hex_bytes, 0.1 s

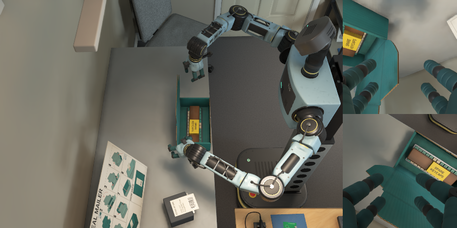R 44 1282 1077, -7 99 14, 47 16 -87, 42, tips 19 -29 131, 19 29 131, -19 29 131, -19 -29 131. L -31 1401 748, -35 74 58, -86 -1 -51, 62, tips 18 39 131, 19 -39 131, -19 -39 131, -19 39 131. Base. Camera 2409, -4 83 55, 100 5 0

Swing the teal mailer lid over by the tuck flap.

75C7CE7E382A78F5FDA02800800800800800800800800800800800800800800800800800800702800800800800800800800800800800800800800800800
